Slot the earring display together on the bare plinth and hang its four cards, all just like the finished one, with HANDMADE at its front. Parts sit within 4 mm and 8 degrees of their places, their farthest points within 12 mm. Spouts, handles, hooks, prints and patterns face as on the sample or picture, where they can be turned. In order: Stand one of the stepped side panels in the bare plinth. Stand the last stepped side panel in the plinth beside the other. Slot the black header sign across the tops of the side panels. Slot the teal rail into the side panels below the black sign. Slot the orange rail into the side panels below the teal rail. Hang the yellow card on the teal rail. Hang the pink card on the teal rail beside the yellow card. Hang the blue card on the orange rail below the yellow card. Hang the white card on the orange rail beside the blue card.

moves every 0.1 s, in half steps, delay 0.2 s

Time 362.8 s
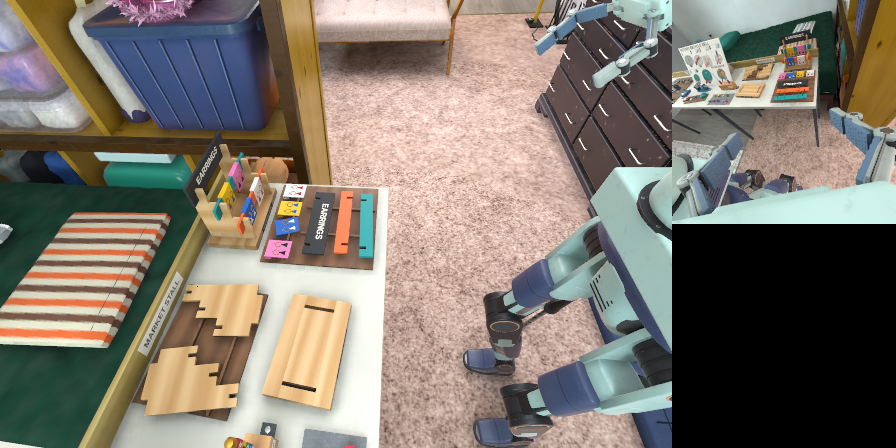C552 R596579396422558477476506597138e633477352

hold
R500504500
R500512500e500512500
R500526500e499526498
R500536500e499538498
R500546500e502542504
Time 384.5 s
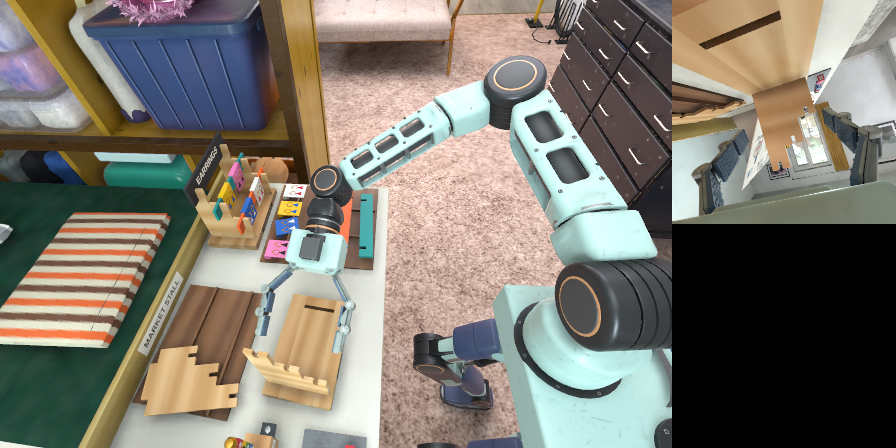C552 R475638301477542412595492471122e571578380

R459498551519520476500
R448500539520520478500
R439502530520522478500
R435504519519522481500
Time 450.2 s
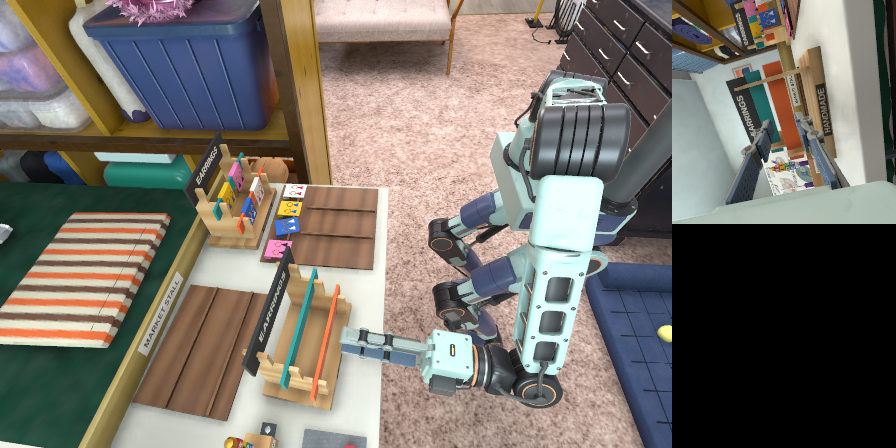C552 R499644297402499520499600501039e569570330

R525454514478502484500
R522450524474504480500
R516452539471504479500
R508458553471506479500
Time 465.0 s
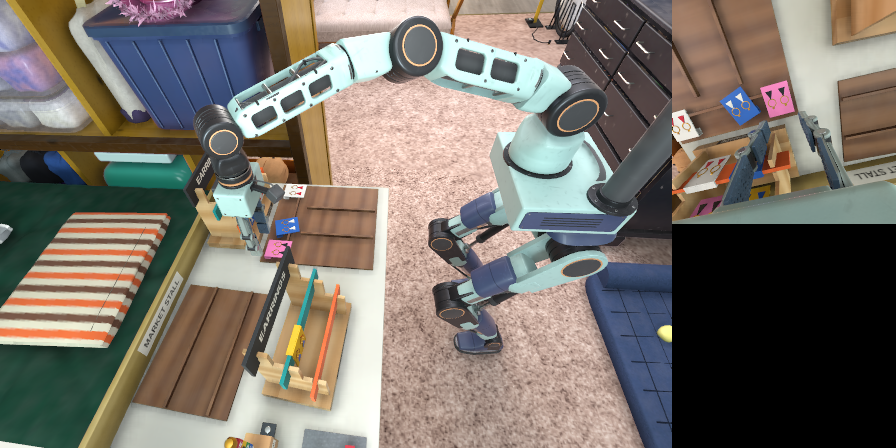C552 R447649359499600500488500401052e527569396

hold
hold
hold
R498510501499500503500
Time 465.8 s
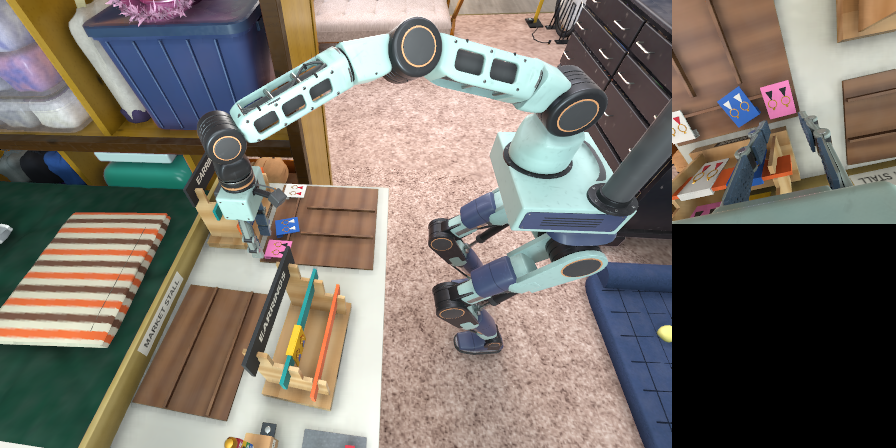C552 R447653359498600500488500401052e526570397

R500512500
R500506500
hold
R500500500501502502494
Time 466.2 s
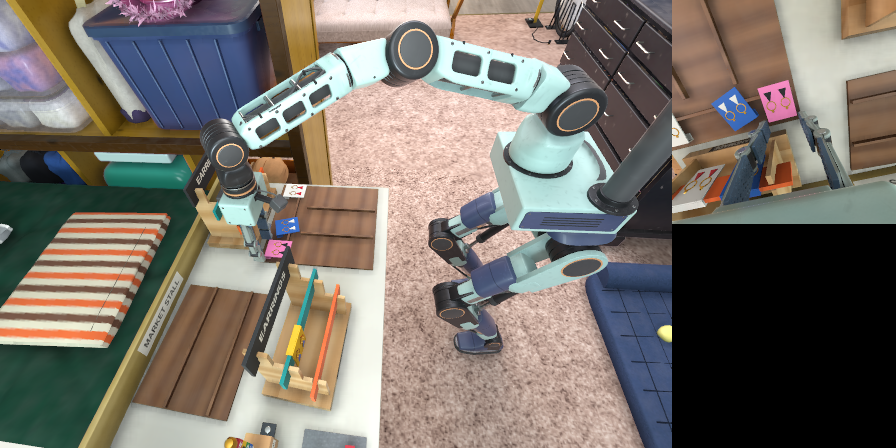C552 R447655359498600500488500401052e526571398

hold
R500500500500500500500
hold
R500498500500500500497
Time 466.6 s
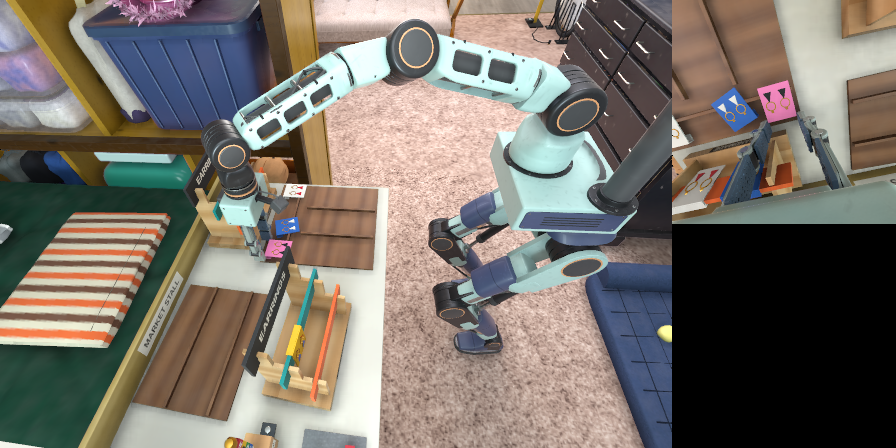C552 R447655359497600500488500401047e526570398

R500492500
R500486500500500500496
R500484500500500500508
R500484500
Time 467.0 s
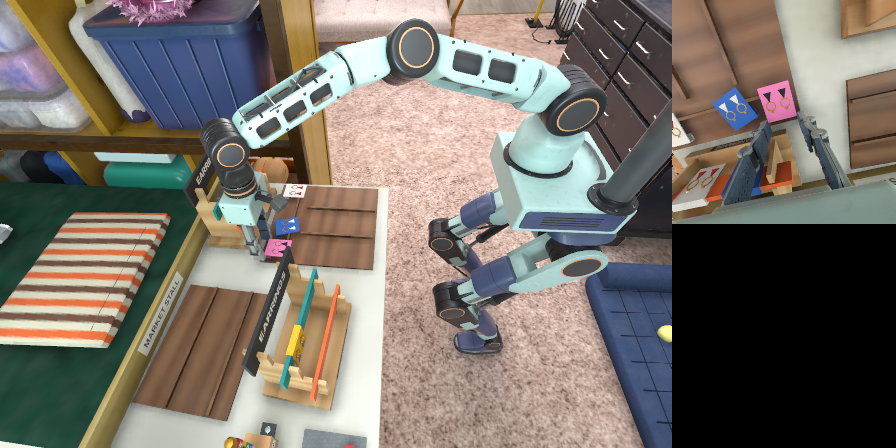C552 R447654359497600500488500401047e526570398

R500488500
R500492500
hold
hold
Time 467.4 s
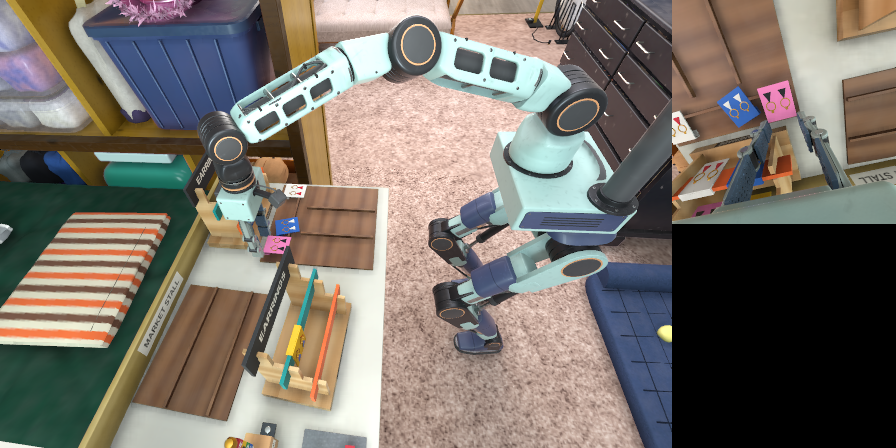C552 R447651359498600500488500401047e527569398

hold
R518488495502500508500
R537474489503500519500
R559458482505502527500
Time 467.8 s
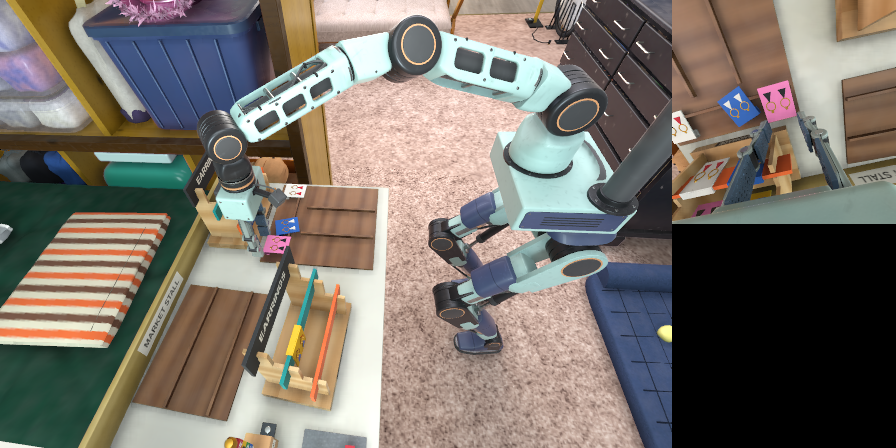C552 R448651359496600501488500401047e528565399

R570454478505502531500
R578454472506502533500e590390495
R582454467507502535500e595402479
R580458464509502534500
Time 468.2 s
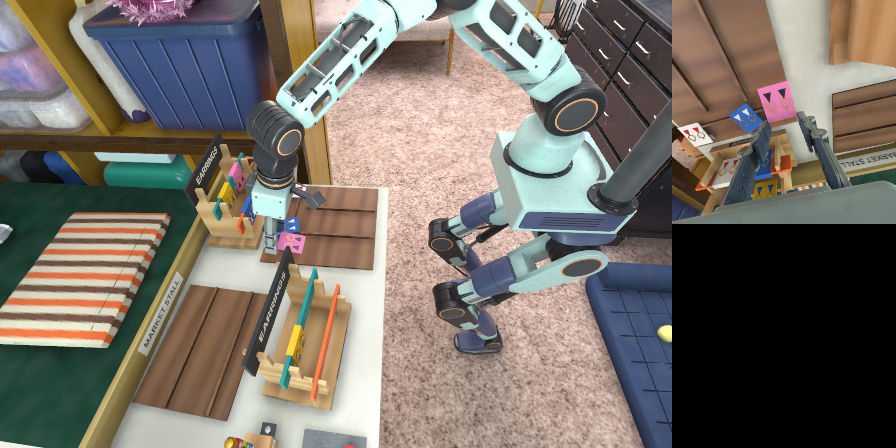C552 R462641354471596505486501401047e545539401

R580458459507502535500
R578460456507502535500
R577462452507502535500
R574464447507504535500
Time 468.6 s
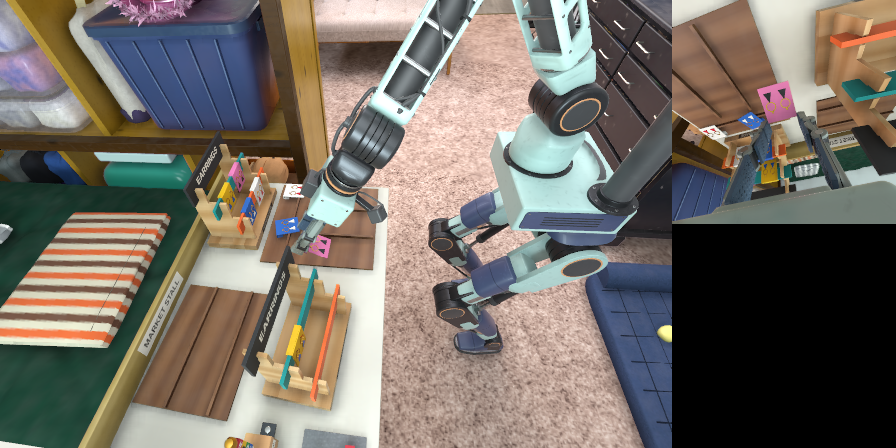C552 R480631346446584510485502401047e567523392

R570466444505504536500
R567468439505502536500
R564470434505502536500
R559472428506504537500
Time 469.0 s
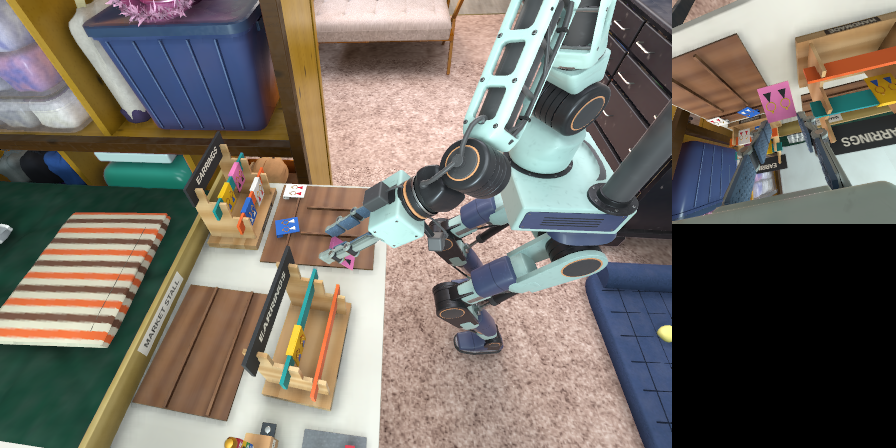C552 R495623334426566514483502402047e578520382

R550476424506502537500e485536424
R526482421506502537500
R497488427506502537500
R464498440506500537500
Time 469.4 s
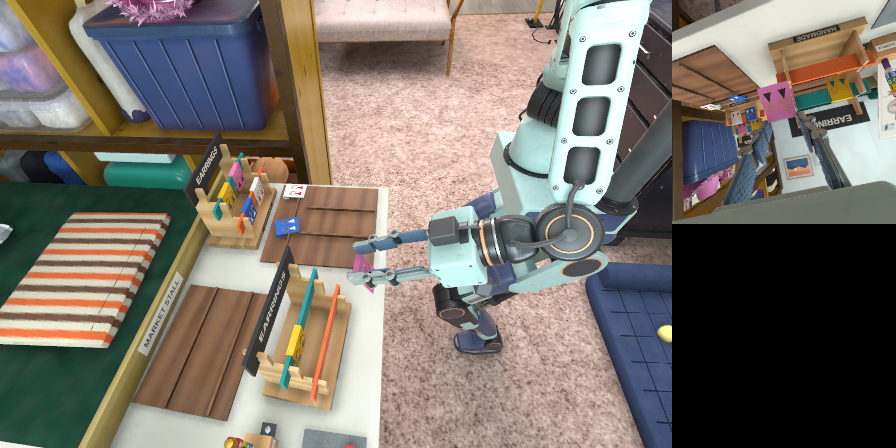C552 R505618317411542518481502402047e576527367

R436506461506500537500
R421512483504500534500
R424516498504500529500
R445518507504500520500
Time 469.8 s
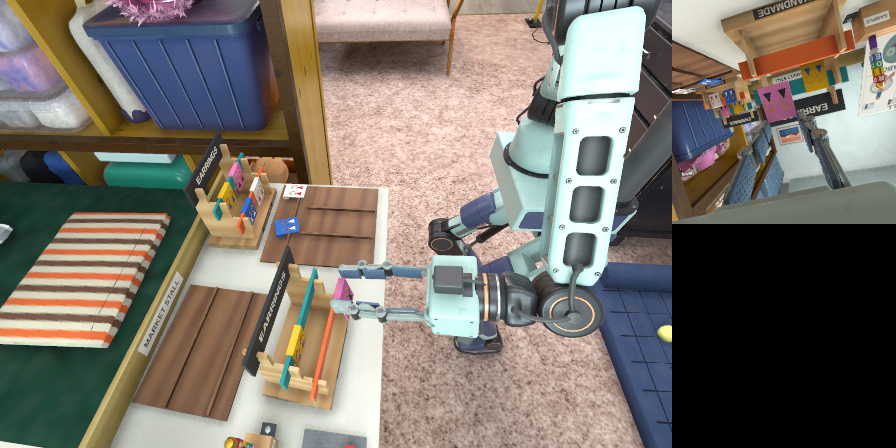C552 R494618308403516520479500402047e570541351

R468518508504498512500
R485510506
R493504504500500500500
hold
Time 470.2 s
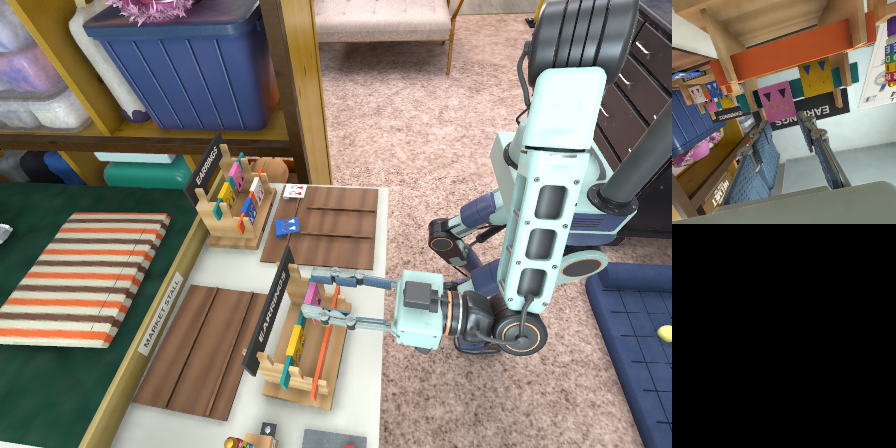C552 R486621308402505520480500402047e566548346

hold
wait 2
R496502502
R493504504500498500500
R491504505
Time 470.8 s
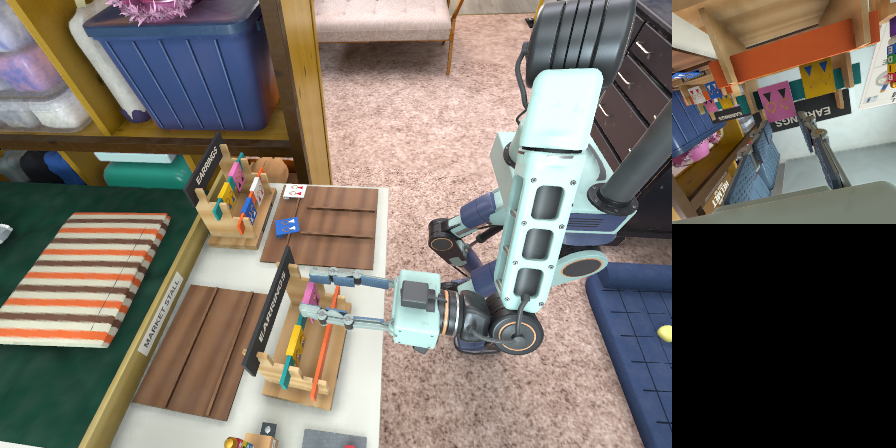C552 R486621308402505520480500402047e565548347

R493504504500498500500
R495504503
R496506502500498500500
R498508501
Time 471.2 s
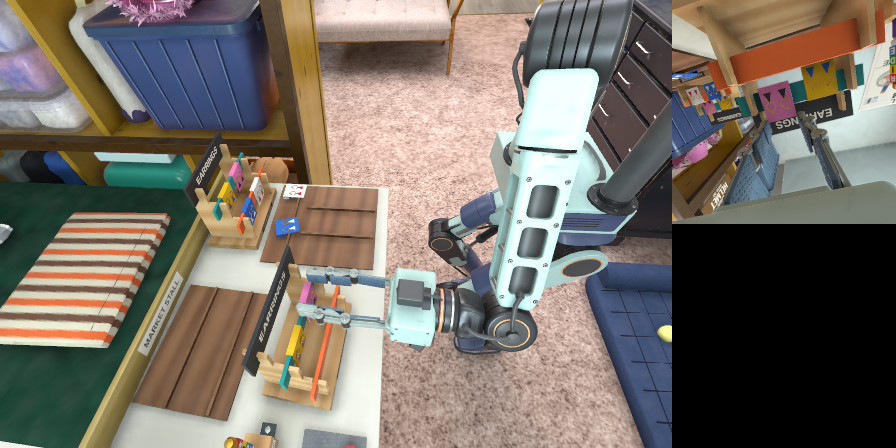C552 R484622309402505519481500402047e565548347

R500510500
R500510500
R500510500
R500508500
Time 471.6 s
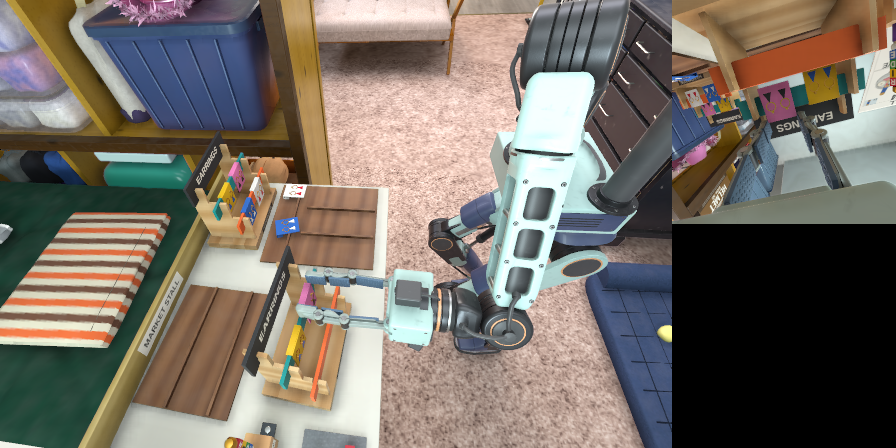C552 R484624309402505518482500402047e564549347

R500506500
hold
hold
hold
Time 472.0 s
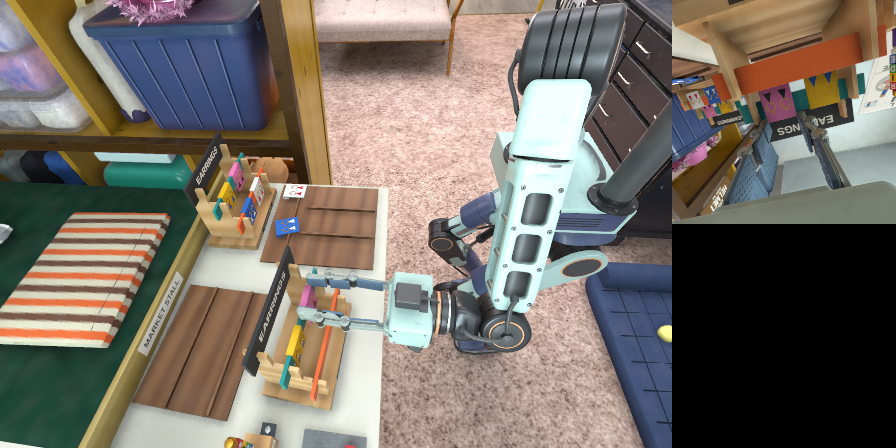C552 R484625309402505518482500402047e564550346

R499500498
R499500498500500500510
R499500498500500500505
hold
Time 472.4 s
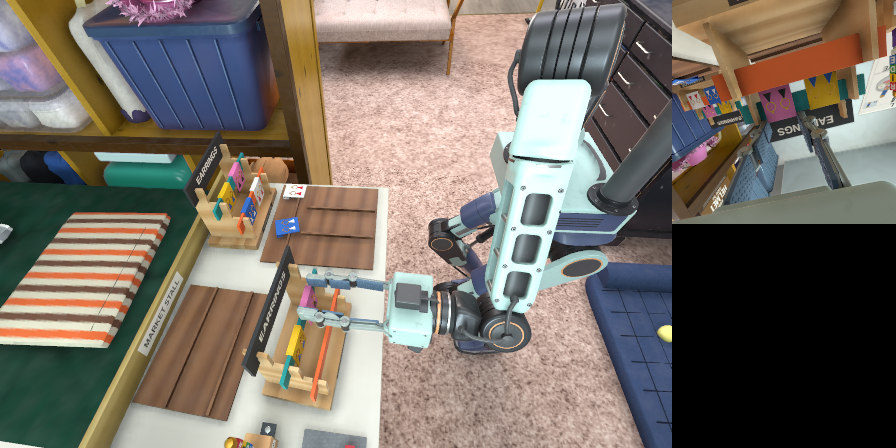C552 R484625309402505518482500402047e564550346

hold
hold
R504496500
R509490500
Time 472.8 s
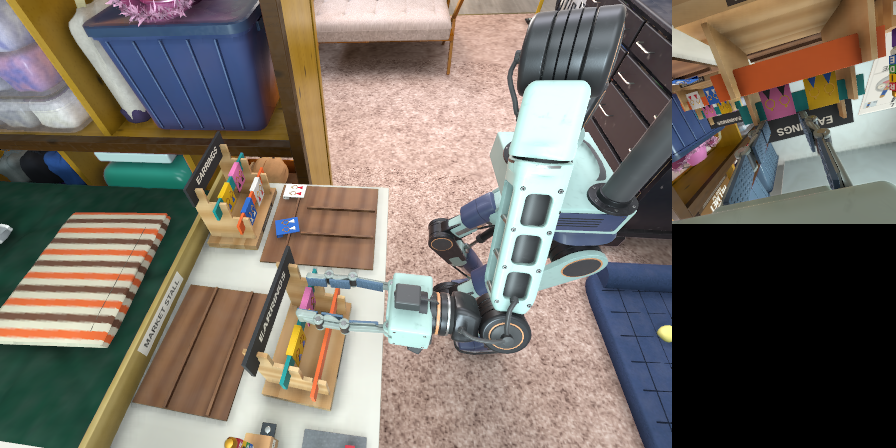C552 R484625309402505518482500402052e564550346

R516482496
R520480494
R522480495
R519484497
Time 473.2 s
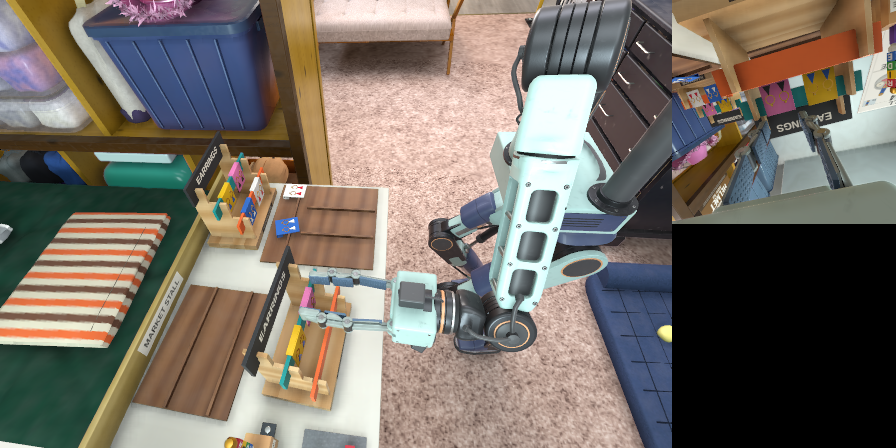C552 R487623309402505518482500402052e566547347

R510492497
R502496499
hold
hold
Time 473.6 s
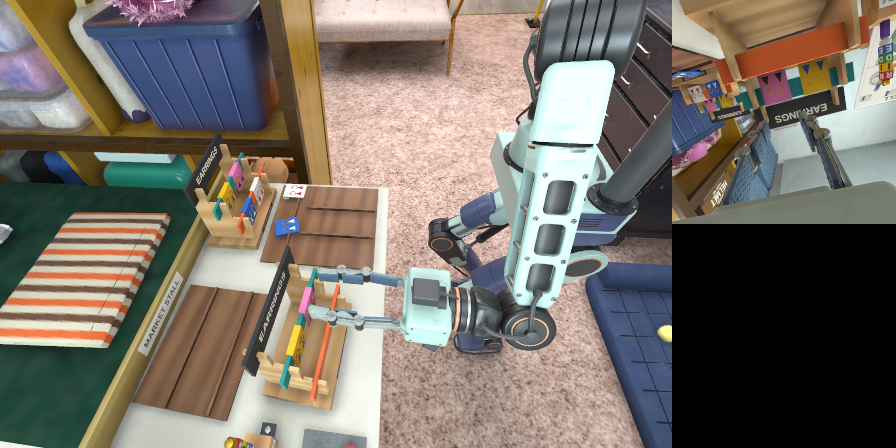C552 R490620308402505518482500402052e567546347

R500494518500500491500
R502488538500500479500
R502484558500498470500
R499490571502498465500
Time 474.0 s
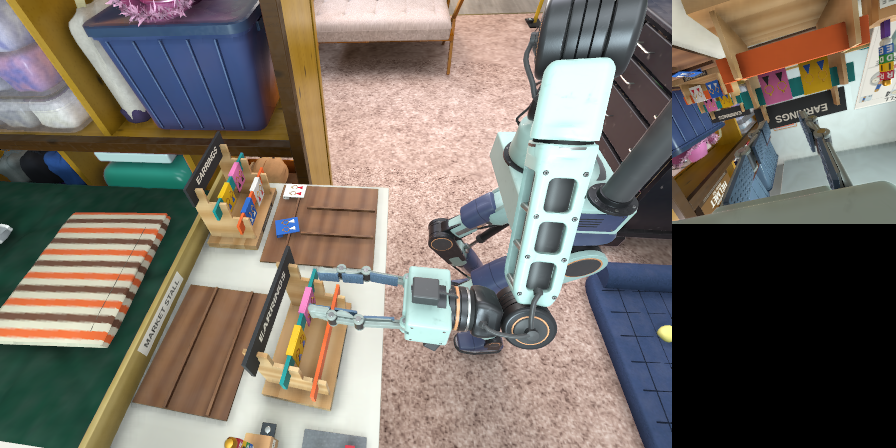C552 R490619312402512518482501402052e568540352

R495496580503498462500
R492502579502498461500
R488506579502498461500
R485510578502496461500
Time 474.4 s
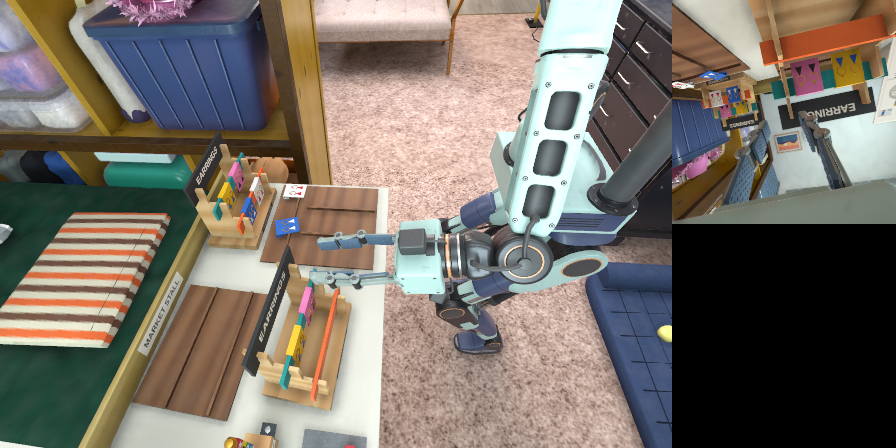C552 R489617326407534516485507401052e574525371

R480516577501494459500
R476520574499494460500
R469524569500494462500
R465528566500494462500
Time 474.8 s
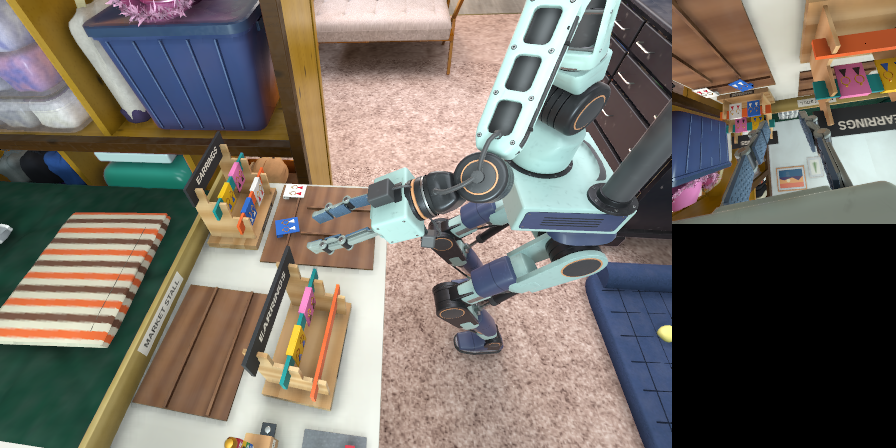C552 R485621345423563513492511401052e580518387

R460530562500494462500
R456534558500492462500
R451538553498490462500
R450540547498490462500e416542551
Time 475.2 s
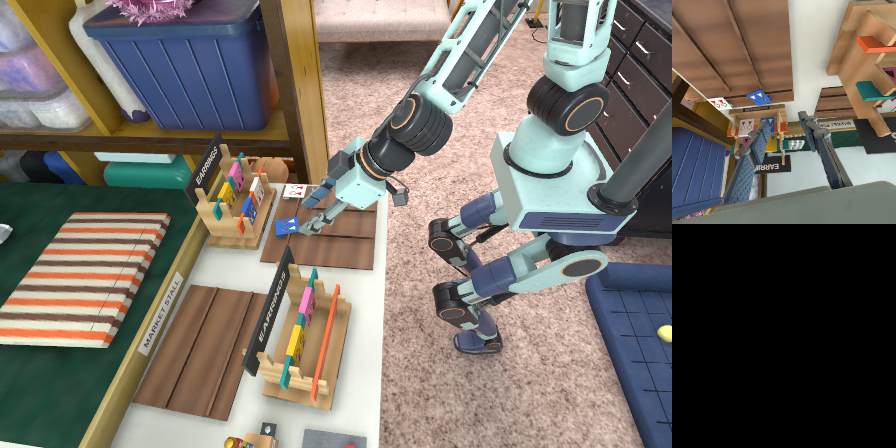C552 R477626357441580510499512401052e573520395

R447542542498490462500e407556554
R445544536496490463500
R444546530496490463500
R443546526495490464500
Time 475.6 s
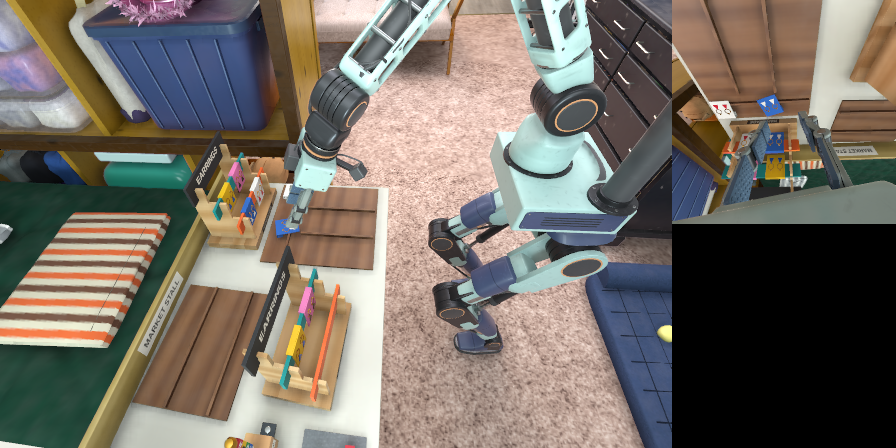C552 R466635367466594506509509401052e554531406

R445546520494492467500
R451540515495492473500
R466532509498494483500
R480522506500498491500
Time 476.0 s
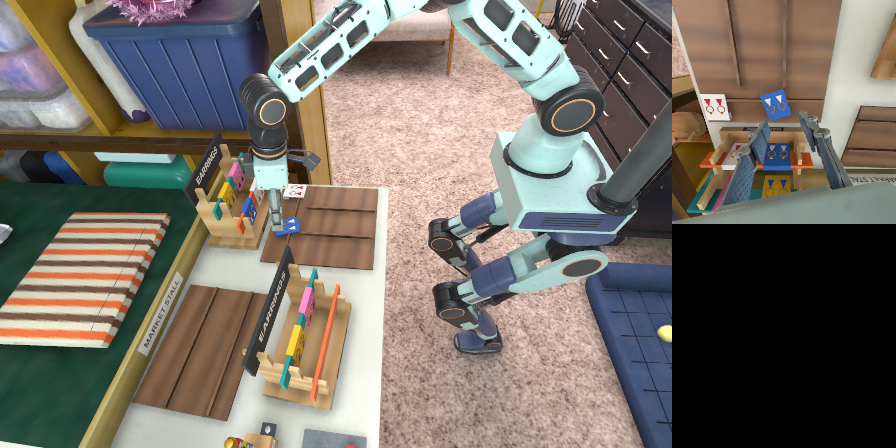C552 R453646373495600499518500402052e534554408

R490510503
hold
R500500500
hold
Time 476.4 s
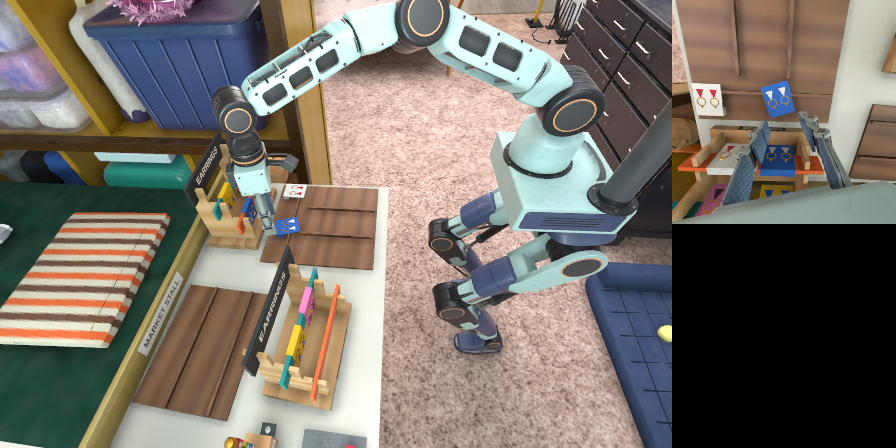C552 R450649373499600499519499402052e530560407

hold
hold
R500510500500498500500
R500522500501498502500
R500526500
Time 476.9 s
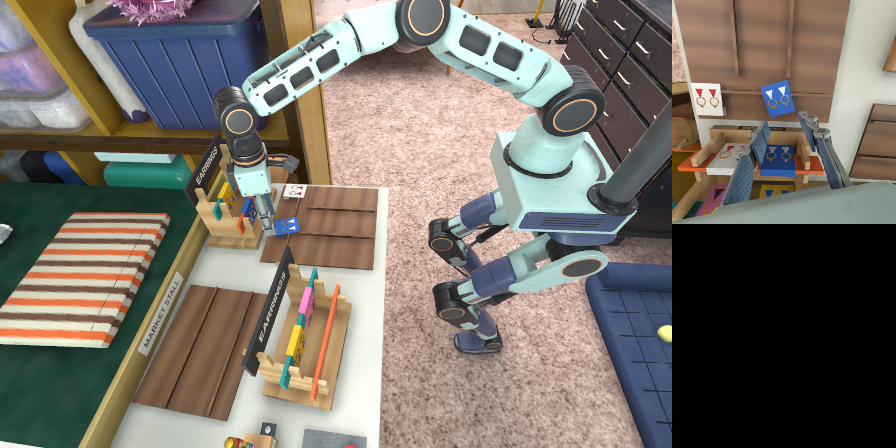C552 R450650374498600499519499402052e530560407

R502522499
R500516500
R500510500
R500506500
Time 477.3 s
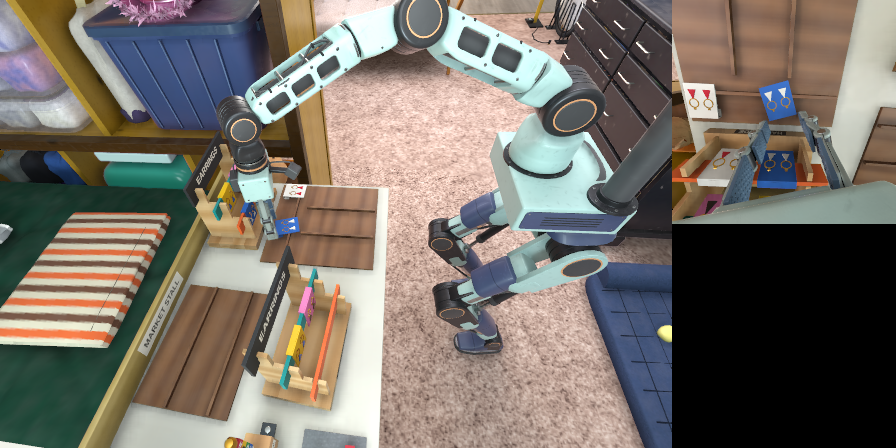C552 R450655374498600500520500402052e530561407

hold
hold
R500498500500500500494
hold
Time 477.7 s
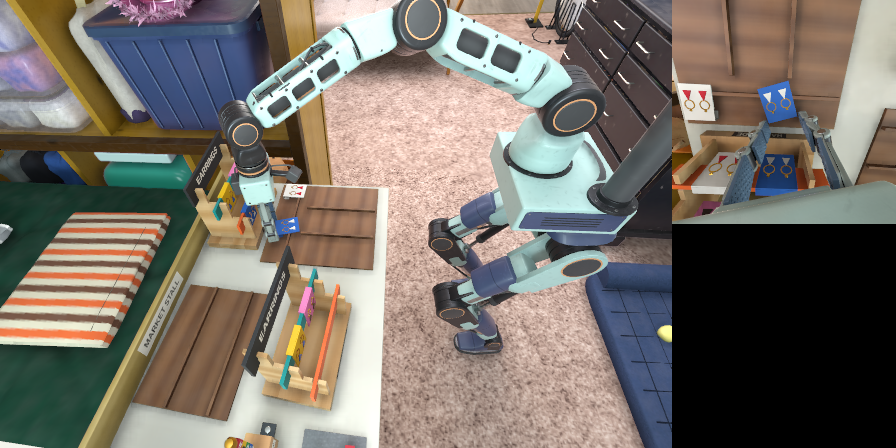C552 R450655374498600500520500402052e530561407

hold
hold
hold
hold
R500500500500500500497
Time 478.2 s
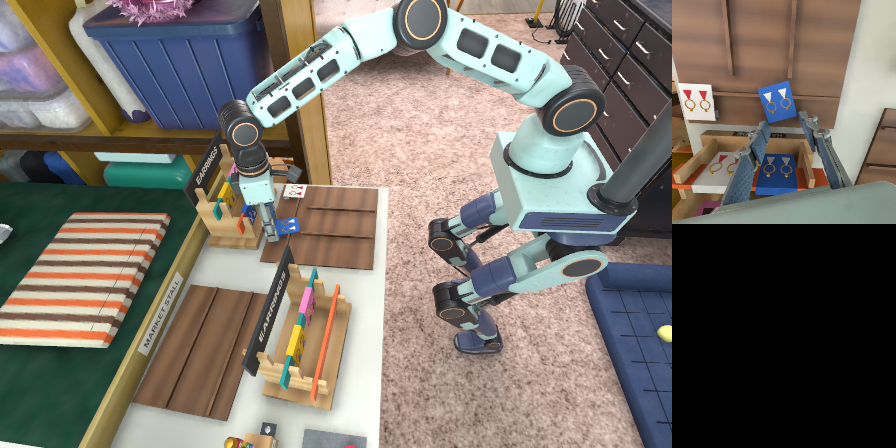C552 R450655374498600500520500402048e530561407

R500494500
R500486500
R500482500500500500496
R500484500500500500508
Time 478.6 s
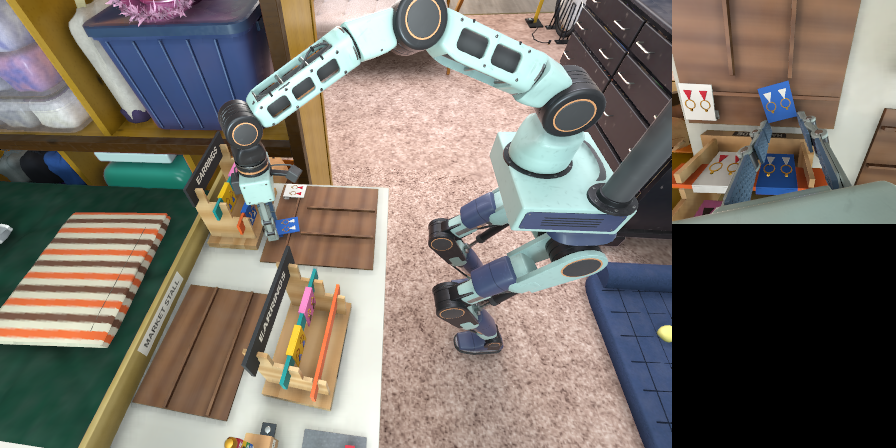C552 R450654374498600500520500402047e530561407

R499490498
R499494498
hold
R500498500
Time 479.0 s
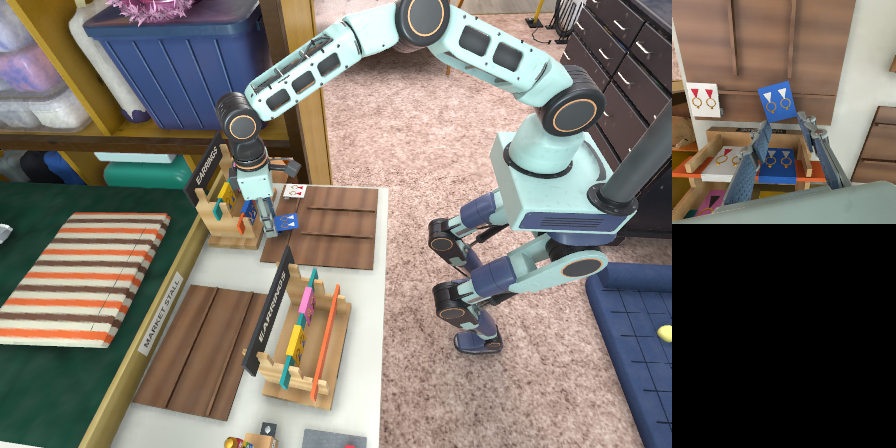C552 R450651373498600500520500402047e531560407

hold
hold
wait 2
R516482496502502508500
R535462488503504519500
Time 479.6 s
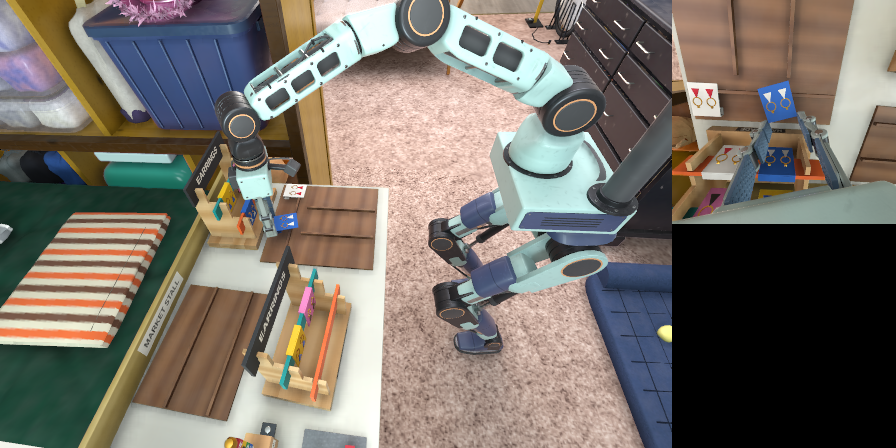C552 R450651373498600500520500402047e531560407

R553442481506508528500e577390509
R564434475506510533500
R567430464505510536500
R568434457504508534500
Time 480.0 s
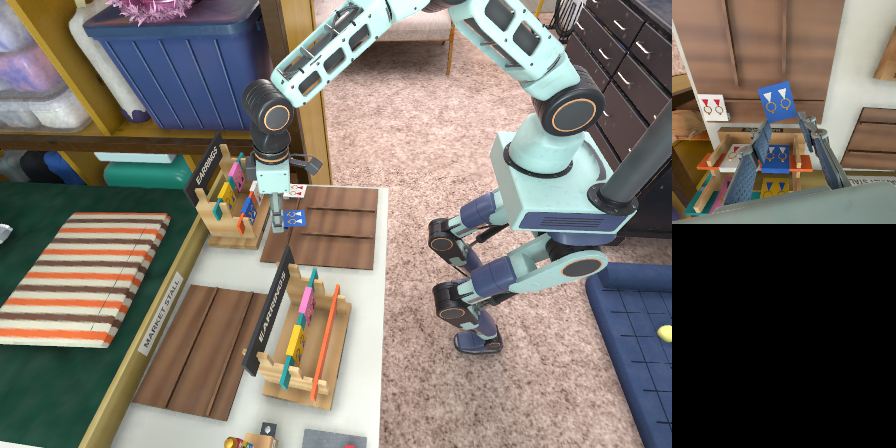C552 R460640370477597504513507401047e546538407

R565440447504508534500
R561444440504510534500
R555448430504510537500
R550454424502510538500
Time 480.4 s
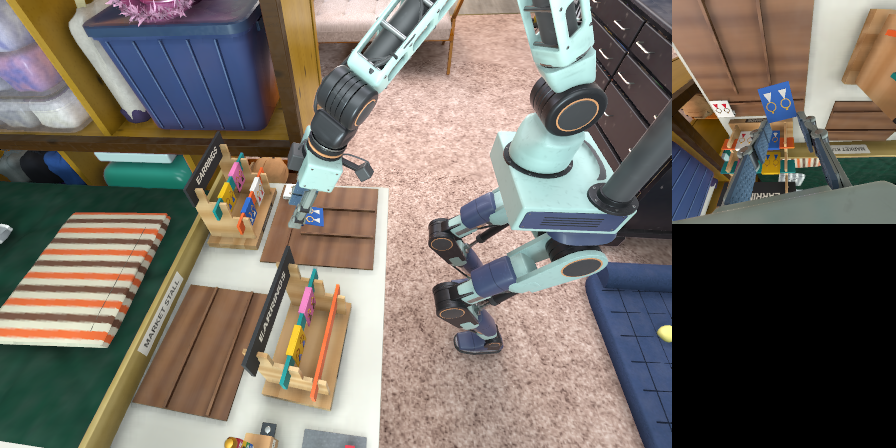C552 R475626358452587509504513401047e569521397

R545462419501508536500
R540470413501508536500
R533476405502508538500
R529484401500508538500e479526434
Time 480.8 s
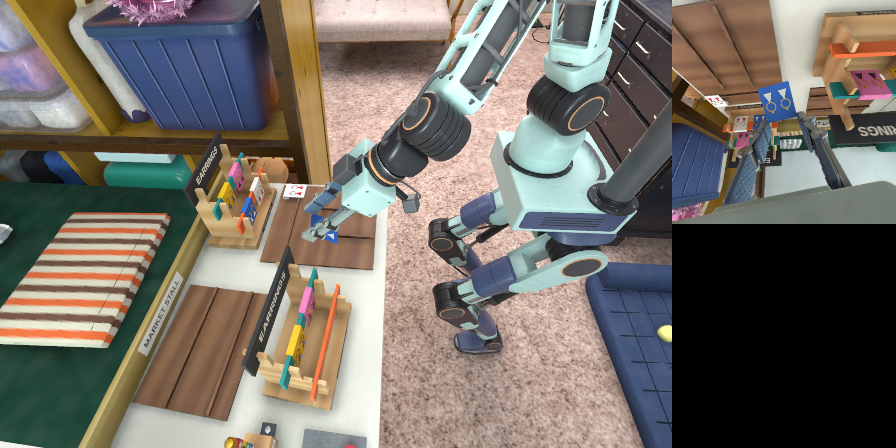C552 R485617341431571514495514401047e580518387

R524494396498506539500
R518502398498506539500
R513512398498504539500
R510520400498504539500
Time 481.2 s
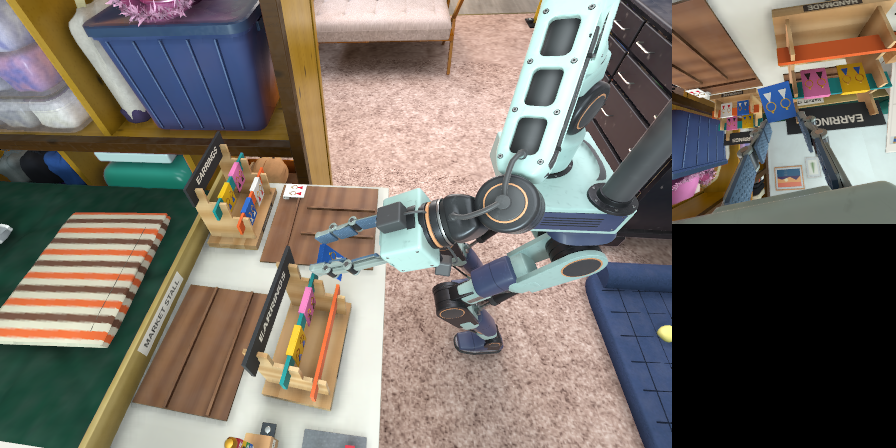C552 R490615319414548518486511402047e574526370

R505532404498502539500
R503546412498502539500
R500558428499502537500
R499562446501500531500
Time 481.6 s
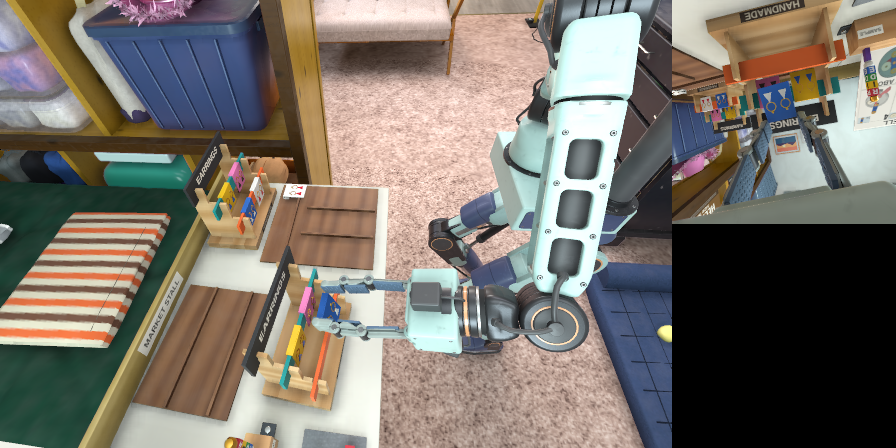C552 R492622298404522520481505402047e570545346

R497550470500498521500
R498534488499498512500
R499516498
hold
